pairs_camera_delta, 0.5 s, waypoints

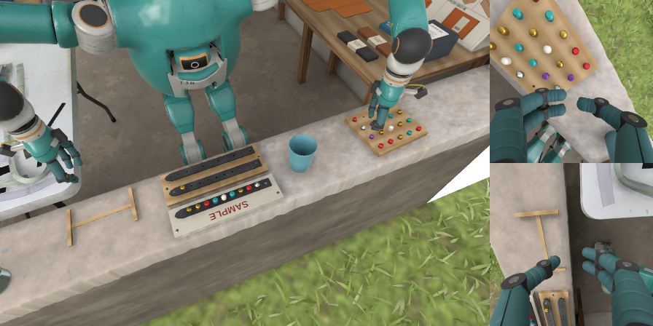R -433 18 693, 6 56 83, -35 -76 54, 33, tips 0 -25 145, 12 24 146, -12 24 147. L 367 -118 782, 5 56 82, -28 80 -53, 14, tips 0 16 129, 12 -15 130, -12 -15 131. Base. Camera 679, -5 -57 -82

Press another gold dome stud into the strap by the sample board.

R: position x=+0 y=+0 z=+0 grip=+1 thumb thumb_x=+0 thumb_y=-1 thumb_z=+0 index index_x=+0 index_y=-1 index_z=+0 middle middle_x=+0 middle_y=+0 middle_z=+0 | L: position x=+47 y=+8 z=+31 rotation rx=+0.1 ry=+0.4 rz=+0.1 grip=-1 thumb thumb_x=+0 thumb_y=+0 thumb_z=+0 index index_x=+0 index_y=+0 index_z=+0 middle middle_x=+0 middle_y=+0 middle_z=+0 | base forward=+0 left=+0 turn_left=+0.0
